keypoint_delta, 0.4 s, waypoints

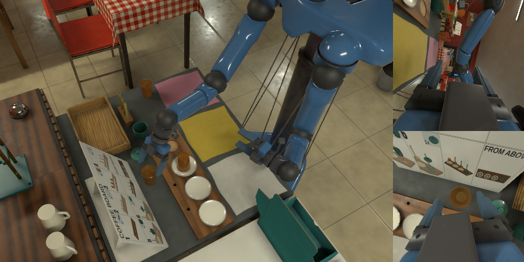R -150 1214 715, -30 87 -40, -80 -1 60, 85. L 207 1120 793, -74 1 67, -1 -100 0, 75. Base. Camera 2130, 2 81 59, 100 -3 0

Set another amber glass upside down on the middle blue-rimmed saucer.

R490543493501499499501501499 L500500500 B500500500
